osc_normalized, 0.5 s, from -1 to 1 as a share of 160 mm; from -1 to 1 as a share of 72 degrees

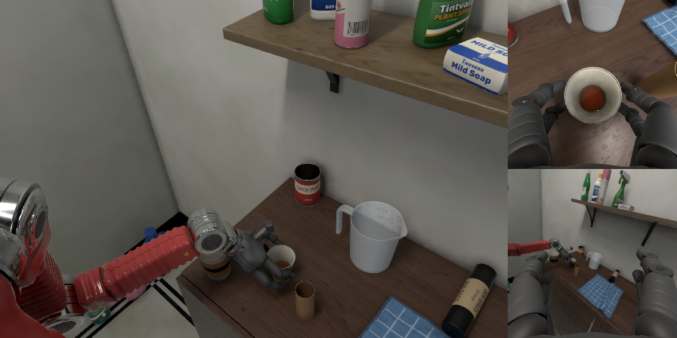R 373 -110 1304, 20 98 -7, 95 -18 26, 126, tips 18 -74 147, 18 74 147, -18 74 147, -18 -74 147. L 373 467 914, 61 13 -78, 21 -98 0, 79, tips 18 48 146, 18 -47 147, -18 -47 147, -18 47 146. Camera 359 -85 1721, -3 75 -66, 100 -4 -9

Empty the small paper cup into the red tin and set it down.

[0.000, 0.000, 0.000, 0.000, 0.000, 0.000, -1.00, 0.000, 0.000, 0.000, 0.000, 0.000, 0.000, 0.000, 0.000, 0.000, 0.000, 0.000, 0.000, 0.001, 0.005, 0.003, 0.000, 0.000, 0.000, -0.04, 0.000, -0.050, 0.000, 0.000, 0.042, 0.000, 0.000, 0.042, 0.000, 0.000, -0.044, 0.000]
